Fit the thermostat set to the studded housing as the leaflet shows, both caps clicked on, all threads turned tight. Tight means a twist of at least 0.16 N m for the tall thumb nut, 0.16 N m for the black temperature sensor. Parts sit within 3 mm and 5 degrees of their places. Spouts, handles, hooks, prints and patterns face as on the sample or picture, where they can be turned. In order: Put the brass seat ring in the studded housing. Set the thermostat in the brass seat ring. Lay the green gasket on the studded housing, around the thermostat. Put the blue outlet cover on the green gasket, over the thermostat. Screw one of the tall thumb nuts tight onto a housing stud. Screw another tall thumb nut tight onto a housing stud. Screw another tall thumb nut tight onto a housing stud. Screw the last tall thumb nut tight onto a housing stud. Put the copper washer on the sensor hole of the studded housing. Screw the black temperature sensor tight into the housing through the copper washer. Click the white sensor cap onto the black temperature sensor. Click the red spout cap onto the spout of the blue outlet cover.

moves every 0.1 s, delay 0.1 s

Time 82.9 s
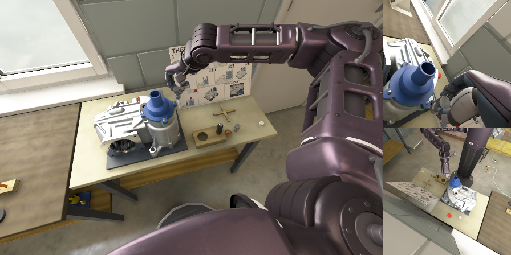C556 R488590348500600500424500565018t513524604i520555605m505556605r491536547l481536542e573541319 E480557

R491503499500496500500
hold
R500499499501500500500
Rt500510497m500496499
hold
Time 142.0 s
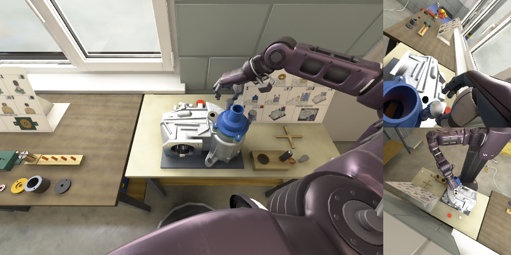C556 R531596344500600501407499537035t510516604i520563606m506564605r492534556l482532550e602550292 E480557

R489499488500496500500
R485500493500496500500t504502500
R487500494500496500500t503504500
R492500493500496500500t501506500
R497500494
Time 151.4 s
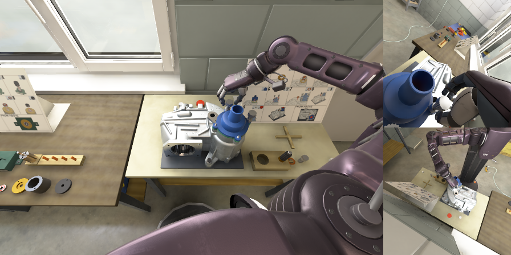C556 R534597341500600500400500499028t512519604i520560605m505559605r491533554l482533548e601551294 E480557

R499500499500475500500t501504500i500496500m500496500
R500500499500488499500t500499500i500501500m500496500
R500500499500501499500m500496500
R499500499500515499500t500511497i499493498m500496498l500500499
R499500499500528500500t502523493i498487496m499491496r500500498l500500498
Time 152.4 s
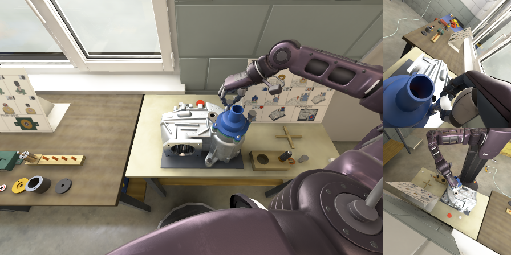C556 R534597340501600500405501531014t504526603i521552605m505554605r492534553l483533547e604551290 E480557

R500499501501555500500t519530486i496486494r500500498l500500498
R501498501500555500500t524526488i497490495m497484492r500500498
R502498503501550500500t517523492i497489496m495484494r500500498l500500498
R502498503501541500500t518518495i498492498m496485495r500501498
R503498502501529499500t519515497i498495499m498487496l500501499
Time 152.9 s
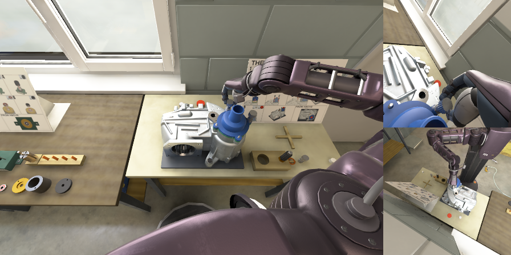C556 R533597340499600500465500594007t495531600i521546603m506555605r492534550l482534545e604551290 E480557

Rt522509500i499500500m499489497r500501498l500501499
R505497501500506498500t521504502m499492497
Rt521501503i499503501m499493498r500501499l500501499
Rt519499503i499502500m499495498
Rt517499503l500500501
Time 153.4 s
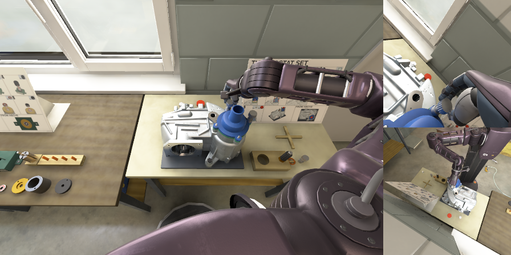C556 R533597340498600501488499599006t494532600i521545604m506555606r492535547l482535543e602552293 E480557

Rt517497504i499504501m500497499r500500501
R502498499t515492504i499508501m500503499r500499503l500499503
Rt515488504i500512501m500506500r500499506l500499503
Rt514488503i500510500m500507500r500499504l501498504
Rt511491501i499508500l501499504
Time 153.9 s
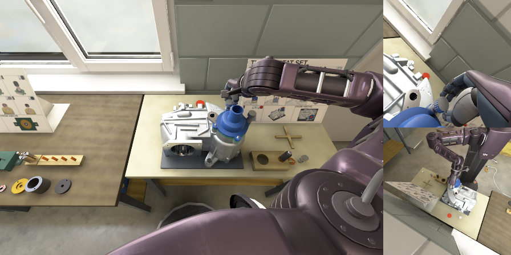C556 R534597341499600501489499599019t504524603i521555605m505557605r492534550l481534545e601552293 E480557

Rt504496500i499503500r500500502
Rt501499500
Rt499501500l500500501
Rt499501500r500500502
hold
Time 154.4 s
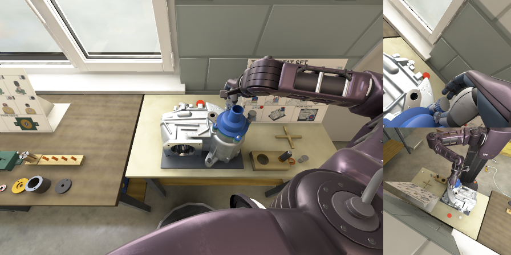C556 R534597341500600501490499599032t513517604i520562605m505561605r492534554l482533550e601552294 E480557

R499495499
R498489500
R493485505499501500500
R485484512498502499500t500497500i500503500m500503500
R475492523497504498500
R467502532497506497500i500502500e463474539
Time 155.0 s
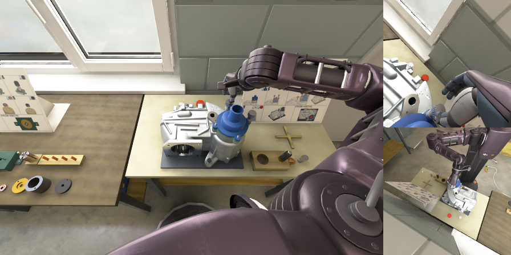C556 R531592343500600499491501600033t513517604i520562605m505562605r492534556l482533550e598550298 E480557

R463512536497507497500t500499500e454476540
R463516536497506497500e452477535
R464520535497506497500e449480531
R465522533498506498500e447486527
R465524532498506498500e446499524
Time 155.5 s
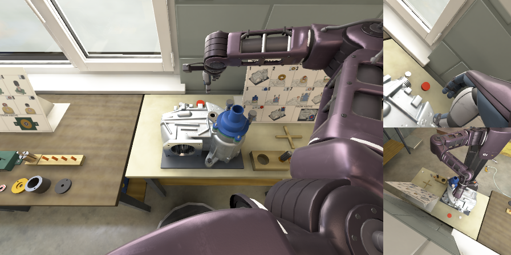C556 R514597360505600493502507600037t513514604i520564605m505564605r492534556l482533550e575538317 E480557

R465525532498506497500e445509521
R464526533497506497500
R465525532497506498500
R467524530498506498500
R471522526499505498500
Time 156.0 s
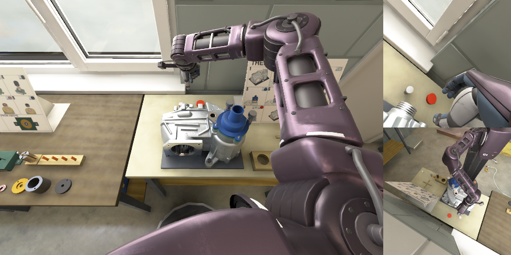C556 R497609378509599487513512598037t513514604i520564605m505564605r492534556l482533550e547542327 E480557

R478517518499503498500
R486511511499502499500
R493506504
hold
hold
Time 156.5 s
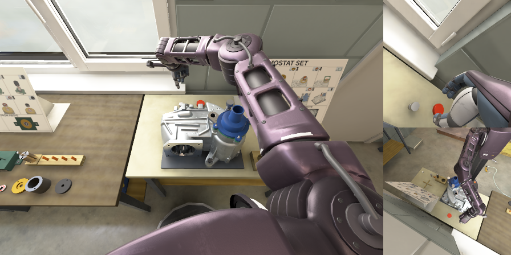C556 R488616387511598484520514597037t513514604i520564605m505564605r492534556l482533550e529551328 E480557

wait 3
R499500499
hold
R499500498
hold
hold
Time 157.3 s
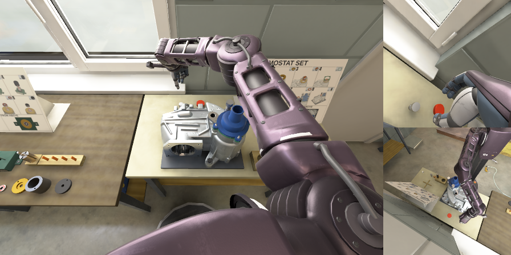C556 R488617387511598484519514597037t513514604i520564605m505564605r492534556l482533550e528551328 E480557

R500499499
R500502499
R500508499
R499518499
R499532499
R499542499e487525496
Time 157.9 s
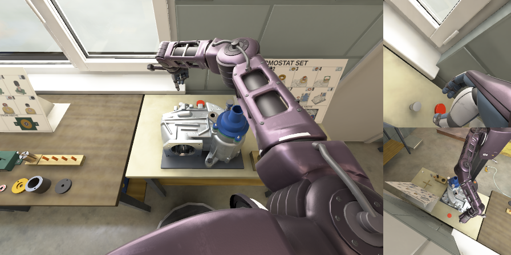C556 R488620387511598484519514597037t513514604i520564605m505564605r492534556l482533550e528553328 E480557

R500544499
R499539499
R500528499
R500515499
R500506499
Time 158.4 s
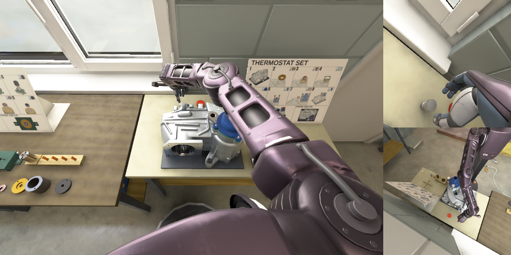C556 R488640387511598484519514597037t513514604i520564605m505564605r492534556l482533550e521566325 E480557

hold
hold
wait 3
R500498499
hold
hold
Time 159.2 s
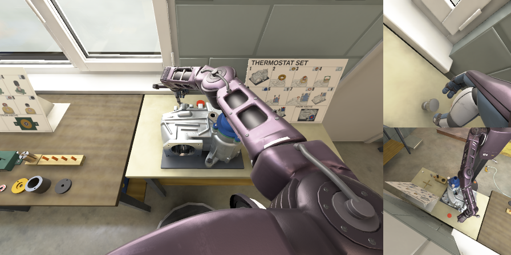C556 R488641387511598484519514597037t513514604i520564605m505564605r492534556l482533550e521568324 E480557

hold
R499504499
R500509499
R500514499
R500516499
R499515499
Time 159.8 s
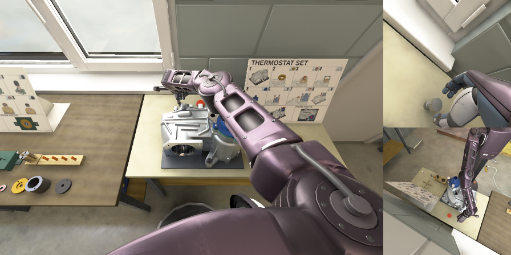C556 R488646387511598484519514597037t513514604i520564605m505564605r492534556l482533550e519570323 E480557

R499512499
R499506499
hold
hold
Rt500506500i500494500m500494500
Rt500512500i500488500m500488500
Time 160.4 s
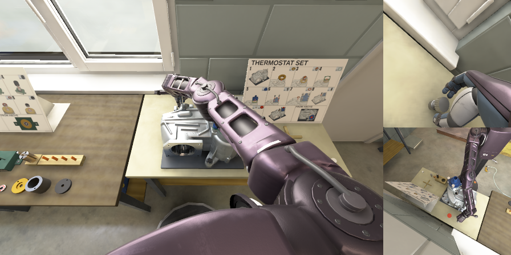C556 R488650387511598484519514597037t513514604i520564605m505564605r492534556l482533550e515575321 E480557

Rt500505500i500495500m500496500
Rt500506499i499498499m500498499r500500499
Rt501508498i499499499m500499499r500500497l500500498
Rt501510497i499497499m500497498l501500498
Ri500496499
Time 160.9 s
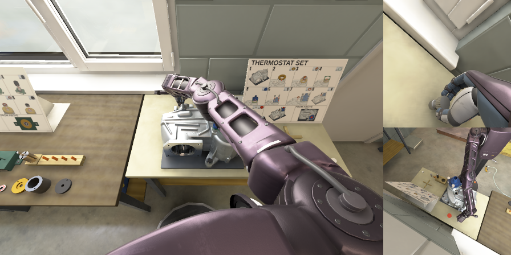C556 R488650387511598484519514597021t513524604i520557605m505557605r492534554l482533549e515575321 E480557

Rt500508498i500493499m500495499r500500498l501500498
Rr500500498
Rr500500498l500500498
Rt501510498m500495499r500500498l500500498
hold
R500496499m499495498r500500498l500500498
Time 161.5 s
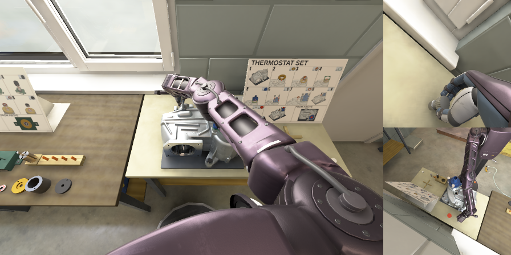C556 R488650387511598484519514597019t513524604i520556605m506556605r492534551l483533546e515575321 E480557

R500490499
R500479499
R500467498500498500500i499494498m500495498r499501499l500501499
R499455499500495501500e524462514
R500447499500492502500
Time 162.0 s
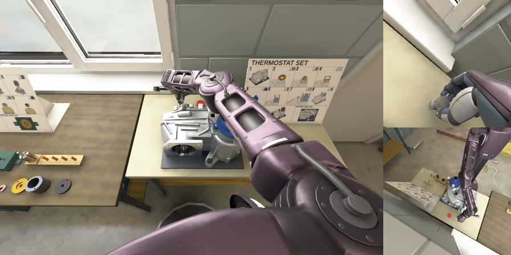C556 R488643387511598484518514597019t513524604i520556605m505555605r492534549l482533544e521569324 E480557

R501445496501489502500
R503446492501487502500r500501499l500501500
R505453487500484502500
R507464484500482502500
R509475481501481502500e536479497
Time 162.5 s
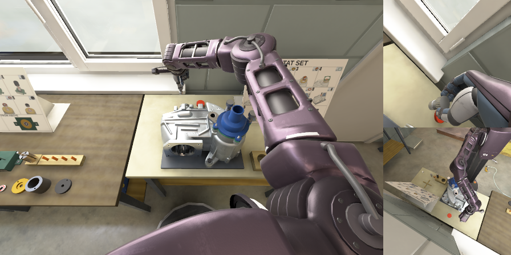C556 R489617384511599488498512599019t513524604i520556605m505555605r491535548l482535543e538549328 E480557

R511482479501481502500
R512487477500481502500
R511490476500481502500
R511491476501481502500
R511492475501480502500
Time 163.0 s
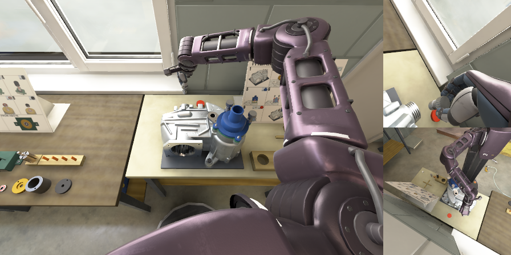C556 R495608374510599493465510593019t513524604i520556605m505555605r491535547l482535543e556542325 E480557

R512492476500480501500
R512492476500481501500
R511492476501481501500
R511492476501481501500
R511492476501481500500e522495487
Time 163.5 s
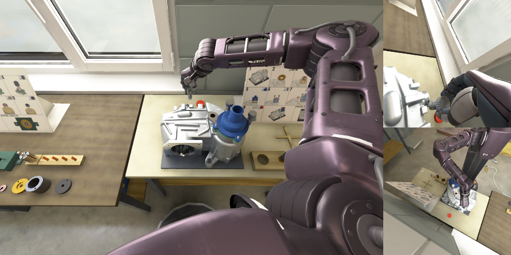C556 R501605362509600498435507575019t513524604i520556605m505555605r491535547l482535543e571541319 E480557

R512493476501481500500
R511492476501481500500
R511492476500481500500
R511492476500480499500
R512492477501480499500
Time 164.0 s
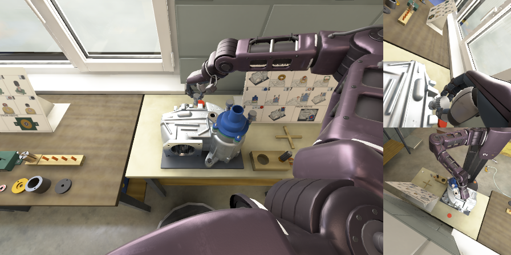C556 R507601351509600504413506549019t513524604i520556605m505555605r491535547l482535543e583540312 E480557

R512492477501480499500
R511493476501481499500
R511493476501481498500
R511492476501481498500
R511492476501480498500
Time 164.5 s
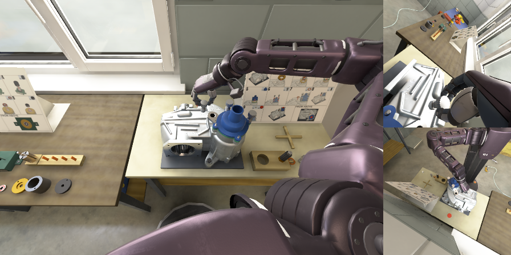C556 R513597339508599509402507517019t513524604i520556605m505555605r491535547l482535543e591542305 E480557

R511493476501481498500
R511493477501481498500
R511493477501481498500
R510493479501482497500
R508494483501486498500
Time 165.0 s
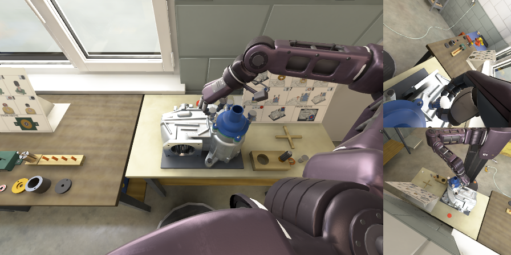C556 R519594328508599514402510483019t513524604i520556605m505555605r491535547l482535543e597543299 E480557

R505496489500492498500
R501498495500497499500
hold
hold
R499500500500500500500
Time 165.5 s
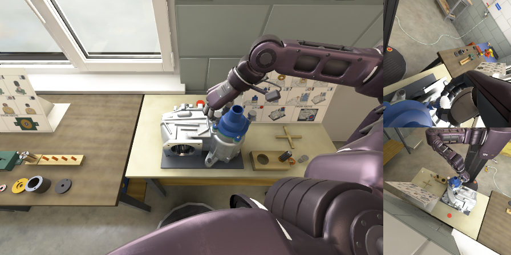C556 R521592323508598516405513470019t513524604i520556605m505555605r491535547l482535543e598544297 E480557

Rt500513496i498493498m500494498r500501499
R500502500499500502500t500516495i498491498m500493497
R501503501498500504500
R502504501497500503500t501516495m500492497
R501504501498500502500
R500505500
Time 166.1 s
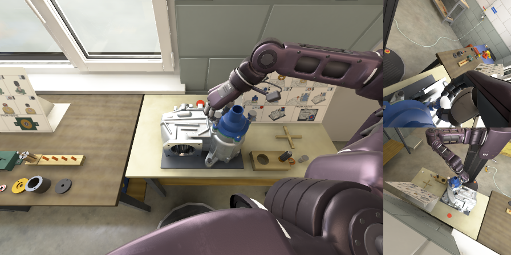C556 R522593323504599514405508469018t512524604i519555605m505555605r492536547l482535543e599545296 E480557

R499505499
R499505498
R499506499t501513496i499493498m500494498
Rt501504499i500498499m500498499
Rt500499500i500502500m500501500
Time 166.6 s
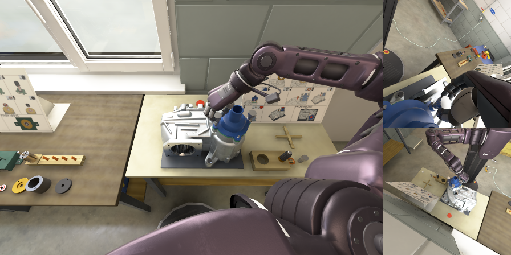C556 R522595324503599514405507470018t511524604i519555605m505555604r492536547l482535543e599545296 E480557

Rt501498500i500504500m500504500
Rt501496500i500506501m500506501
hold
R499500499t500497500i500503500r500500501l500500501
Rt500498500r500499504
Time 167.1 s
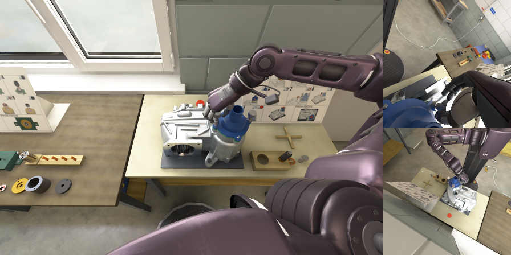C556 R522596324503599513405507469028t512519604i519560606m505560605r492536547l482535543e599545296 E480557

Rr500497504l500498505
Rm500501500r500498505l500499503
Rr500500503
R499500500496500501500r500500503l500500501e500496500
R499500500493500502500
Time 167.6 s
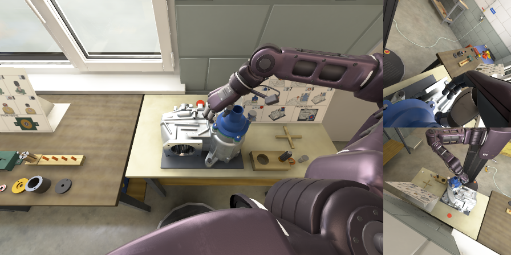C556 R522596324503599513405507469031t512518604i519561605m505561605r492534552l481534547e599546296 E480557

R498500501491499502500r500500502l500500501
R498500500491499502500r500500502l501499503
Rt501505500i500498500m500498500r500500501l501499502
R499500499498499500500t501500500i501500500m500501500
R499500499500492500500t501506499i500497499m500497499r500500499
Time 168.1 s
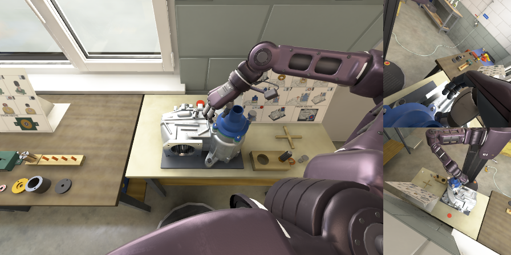C556 R522596323500600500405500468030t512518604i519561605m505561605r492534555l482533550e598544298 E480557

R499500500500484500500t500499500i500499500m500499500r500499500
R499500500500474500500r500500501
R499500500500467500500t500502501i500497501m500497501r500500501
R499499499500469500500i500496500m500496500
R499499499500477500500t500504500i500495500m500496500
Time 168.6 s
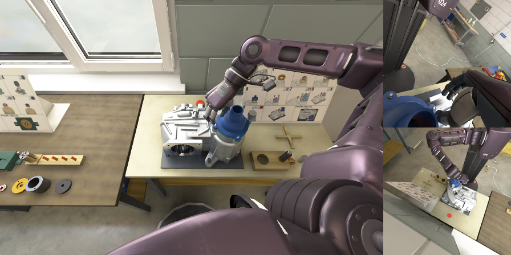C556 R522596324500600500421500439026t513520604i520559605m505559605r492534556l482532550e592544304 E480557

R500500499500488500500t500504500i500495500m500495500
R500500499500498500500t500503499i500499500m500499500r500500499
R499499499500510499500t500509498i500496499m500497499r500500498l500501499e505497495
R499499499501520499500t500502500i500498500m500499500r500500499l500501500
R499500499501533500500t500507498i500495499m500496499r500500499l500500499
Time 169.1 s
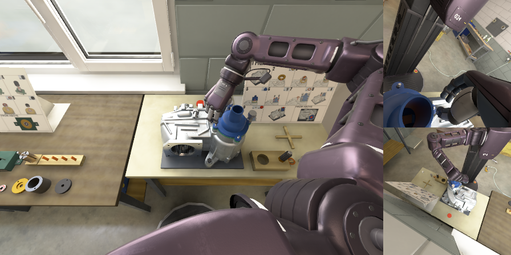C556 R522596323500600500432500427014t513527604i520553605m505554605r492534555l482533550e589543307 E480557

R500500499500543500500t500496501i500501501m500501501r500500501l500500501
R500500499500548500500t500497501m500500501
R499500499500550500500m500501501
R499499499500550501500i500501500
R499499499500548501500
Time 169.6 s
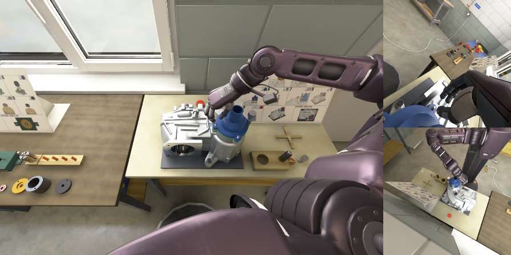C556 R522597324501600500400501490013t513527604i520552606m505553605r492534555l482533550e600546295 E480557

R499499499500540501500
R498500500500529500500
R499500501500516500500
R499500501500506500500
hold
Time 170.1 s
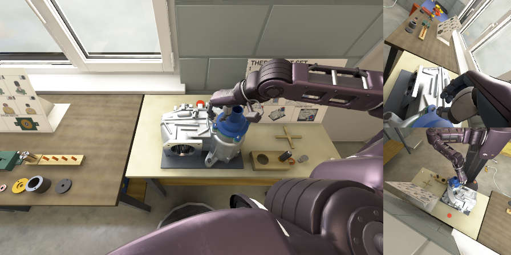C556 R522596324500600500413500548014t513526605i520552606m505553605r492534555l482533550e604548289 E480557

hold
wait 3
R498501499
hold
hold
R499500500
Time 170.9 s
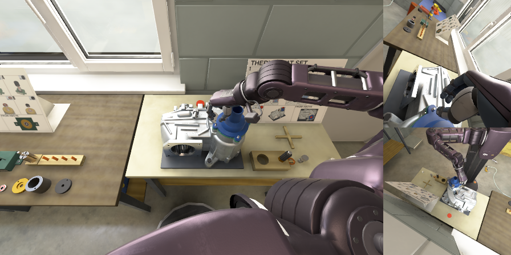C556 R521597324500600500413500549014t513526605i520552606m505553605r492534555l482533550e604548289 E480557

hold
Rt500494500i500505500m500505500
Rt500489500i500511500m500511500
R500500501500499500500
R501500509500496500500
R500500516500494500500
R492500518500494500500
